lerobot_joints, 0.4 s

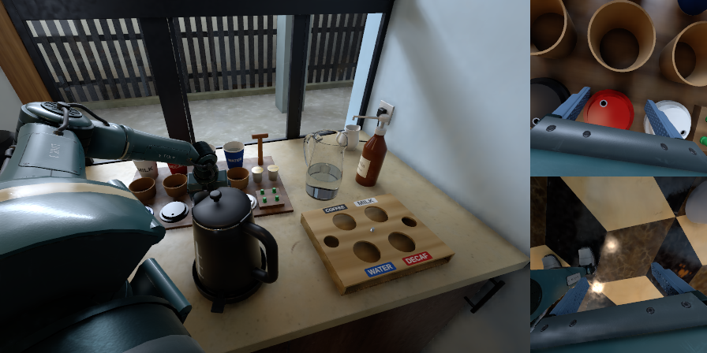R joints 3 36 -88 48 -160 13 -113, 91 -360 487, 0 -1 -100, 2 -100 1, 110. L joints 90 81 -123 82 -103 48 64, 407 600 884, 18 23 -96, 80 -60 0, 96. Torso joints 478. Base. Head 44 37. Camera 90 59 1421, 58 56 -59, 69 -72 0
{"right_j1.pos": 3.2, "right_j2.pos": 36.4, "right_j3.pos": -87.6, "right_j4.pos": 47.9, "right_j5.pos": -159.9, "right_j6.pos": 13.2, "right_j7.pos": -112.7, "right_grip.pos": 100, "left_j1.pos": 89.7, "left_j2.pos": 80.5, "left_j3.pos": -122.8, "left_j4.pos": 81.9, "left_j5.pos": -103.0, "left_j6.pos": 48.2, "left_j7.pos": 63.8, "left_grip.pos": 87, "t1.pos": 478.5, "forward.pos": 0.0, "left.pos": 0.0, "turn_left.pos": 0.0, "pan.pos": 44.0, "tilt.pos": 36.6}

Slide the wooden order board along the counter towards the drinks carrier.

{"right_j1.pos": 3.2, "right_j2.pos": 36.7, "right_j3.pos": -87.6, "right_j4.pos": 48.6, "right_j5.pos": -159.9, "right_j6.pos": 13.7, "right_j7.pos": -112.7, "right_grip.pos": 100, "left_j1.pos": 88.8, "left_j2.pos": 81.2, "left_j3.pos": -123.0, "left_j4.pos": 85.7, "left_j5.pos": -104.1, "left_j6.pos": 48.2, "left_j7.pos": 67.1, "left_grip.pos": 87, "t1.pos": 477.5, "forward.pos": 0.2, "left.pos": 0.0, "turn_left.pos": 0.0, "pan.pos": 43.9, "tilt.pos": 36.6}
